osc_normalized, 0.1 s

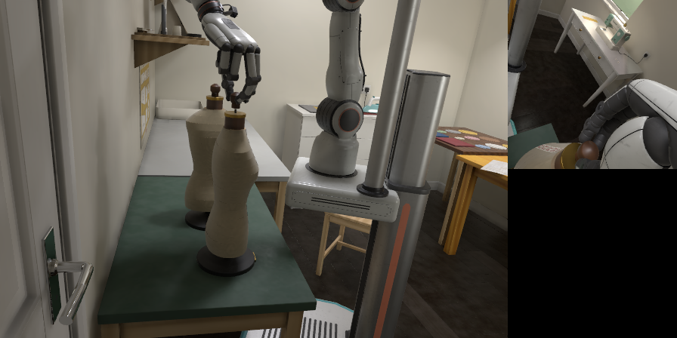R 325 283 481, -2 0 -100, -86 50 1, 20, tips 22 44 176, 35 85 177, 9 87 178, -15 61 79, -31 60 72. Base. Camera 86 1209 608, 18 -93 -32, -97 -22 8

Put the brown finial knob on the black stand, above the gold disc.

[0.006, -0.006, -0.004, 0.000, 0.000, 0.000, 0.93, 0.000, 0.000, 0.000, 0.000, 0.000, 0.000, 0.000, 0.000, 0.000, 0.000, 0.000, 0.000, 0.000, 0.000, 0.000, 0.000, 0.000, 0.000]
